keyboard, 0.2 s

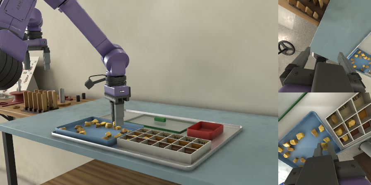R -81 260 953, -1 100 1, 47 1 -88, 21. L -454 97 1299, 0 100 0, 95 0 -33, 94. Base. Camera 327, -1 17 99, 100 3 0

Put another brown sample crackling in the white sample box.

R> d21 f1 s30 q7 x1
